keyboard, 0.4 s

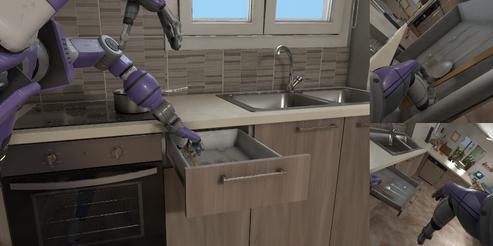R -80 -4 685, 0 100 0, 97 0 24, 96, tips 15 -12 123, 21 106 124, 4 106 125, -13 107 122. L 17 429 1101, -1 100 4, -97 0 -25, 4, tips 18 -34 106, 18 -62 108, 6 -45 63, -10 -43 56. Camera 456, 0 25 97, 100 2 0

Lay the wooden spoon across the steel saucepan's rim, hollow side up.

L> d13 r27 s45 k1 l1 x4
